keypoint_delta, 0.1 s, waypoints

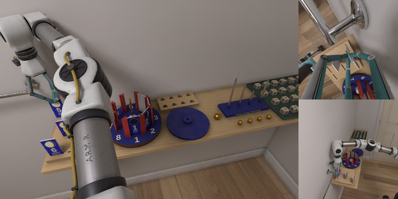R -425 447 566, -1 100 5, 76 -3 65, 0, tips 0 -4 198, 7 5 199, -4 2 199. Base. Camera 592, -4 64 77, 100 7 0

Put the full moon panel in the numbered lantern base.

R500430500481500484518499516t500517493i475484487m523487487 B500500500
